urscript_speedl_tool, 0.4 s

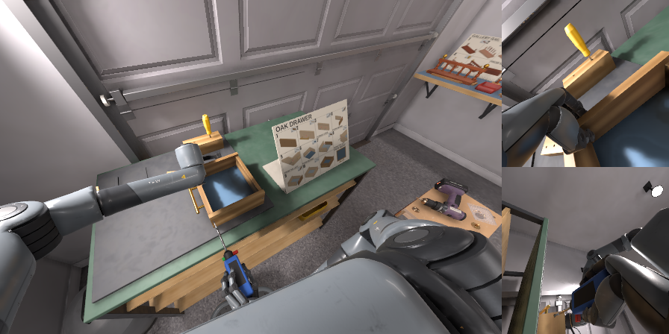R -49 579 88, -52 -2 86, -70 -57 -44, 34, tips 0 21 121, 25 66 123, 6 77 124, -14 68 120. L -224 563 476, -1 100 1, 44 1 -90, 8, tips 16 -31 123, 24 -55 124, 6 -55 124, -13 -55 121. Base. Camera 634, 0 75 66, 100 0 0

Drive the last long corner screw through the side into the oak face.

speedl(in_tool([-0.002, 0.000, 0.012, 0.00, 0.00, 0.00]), a=5) # right
rq_move(205) # right
set_thumb([0.000, 0.000, 0.000]) # right
set_index([0.000, 0.000, 0.000]) # right
set_middle([0.000, 0.000, 0.000]) # right
set_ring([0.000, 0.000, 0.000]) # right
speedl(in_tool([0.000, 0.000, 0.000, 0.00, 0.00, 0.00]), a=5) # left
rq_move(255) # left
set_thumb([0.003, 0.000, 0.002]) # left
set_index([0.000, 0.000, 0.000]) # left
set_middle([0.000, 0.000, 0.000]) # left
set_ring([0.000, 0.004, -0.003]) # left
set_base([0.000, 0.000, 0.000])
